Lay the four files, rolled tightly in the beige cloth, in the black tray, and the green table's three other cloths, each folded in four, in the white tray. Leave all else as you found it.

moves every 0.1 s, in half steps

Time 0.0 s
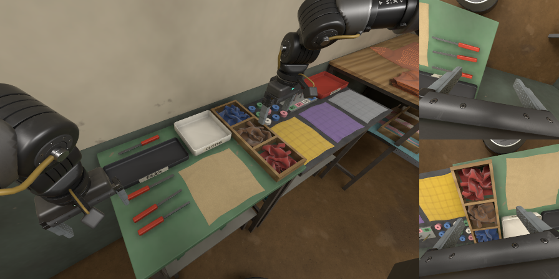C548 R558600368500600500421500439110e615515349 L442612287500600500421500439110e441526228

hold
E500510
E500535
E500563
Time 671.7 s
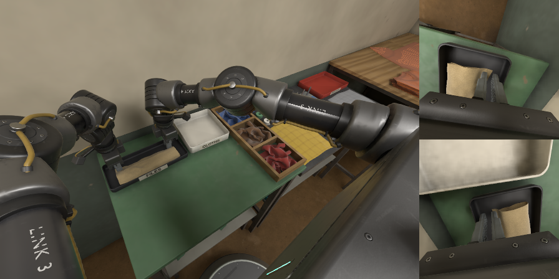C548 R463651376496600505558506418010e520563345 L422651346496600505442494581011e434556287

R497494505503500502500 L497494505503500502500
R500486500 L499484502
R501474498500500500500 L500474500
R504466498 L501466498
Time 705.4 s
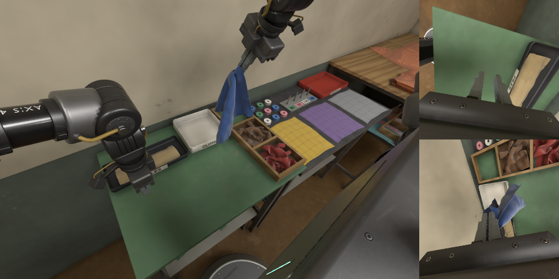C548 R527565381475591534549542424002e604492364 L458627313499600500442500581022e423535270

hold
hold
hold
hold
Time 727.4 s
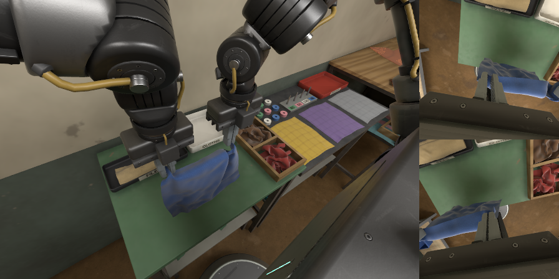C548 R516587325500600500584500555001e568490353 L481587303501600500584499554009e440496259

hold
hold
hold
hold
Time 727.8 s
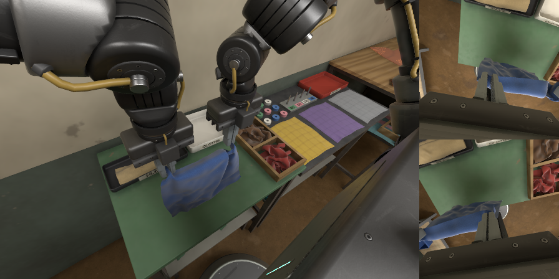C548 R516587325500600500584500555001e568490353 L481587303501600500584499554009e440496259

hold
hold
hold
hold
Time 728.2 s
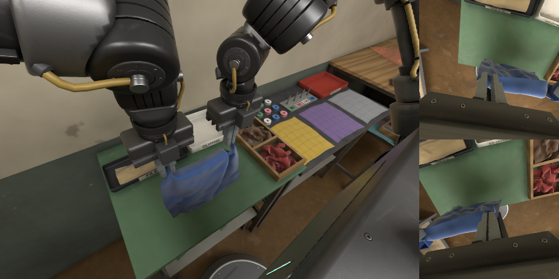C548 R516587325500600500584500555001e568490353 L481587303501600500584499554009e440496259

R504504498 L502504494
R509508494 L502508489
R514512490502498501500 L504512483499498502500
R519516486 L505516477
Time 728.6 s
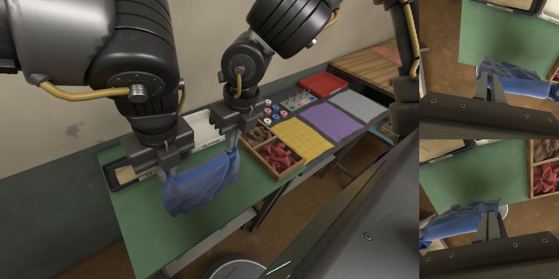C548 R518589324500600501583500555001e567491353 L482589300500600500583500555009e439497259

R521520485e498500499 L506520475
R520520487 L506520475
R516516489 L504516479
R513510491 L501510487
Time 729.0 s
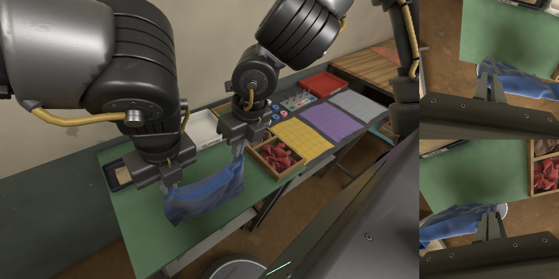C548 R522593321500600501583500555001e567491353 L483592295500600500583500555009e438498259

L502506494
hold
R500500500
hold
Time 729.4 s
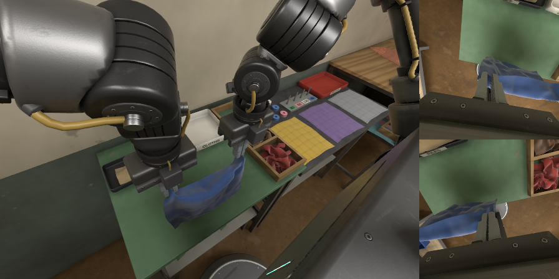C548 R522593321500600500583500555001e567491353 L483593295500600500583500555009e437499259

hold
hold
hold
hold
